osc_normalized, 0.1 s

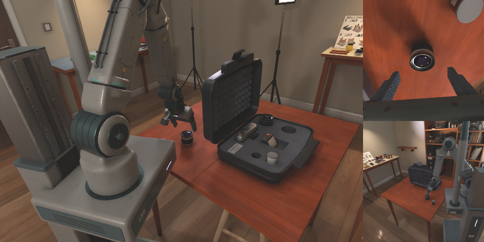R 141 414 834, 8 41 -91, -98 19 1, 86. Base. Camera 420 -395 1342, -30 82 -49, 95 30 -7

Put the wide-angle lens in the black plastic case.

[0.001, 0.005, -0.026, 0.000, 0.000, 0.000, -0.57, 0.000, 0.000, 0.000]
